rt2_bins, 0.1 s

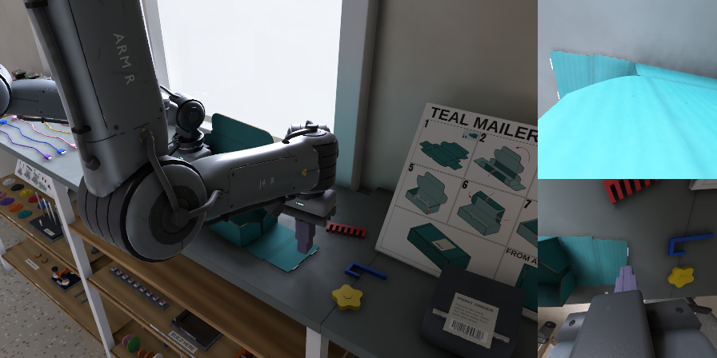R 368 -247 42, 0 0 -100, 13 -99 0, 0. L 390 82 15, 0 -1 -100, -5 -100 1, 7. Base. Camera -153 -593 565, 66 54 -52, 63 -78 -2

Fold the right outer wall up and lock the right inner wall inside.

0 128 123 124 128 128 119 248 128 128 128 128 128 128 245 128 128 128
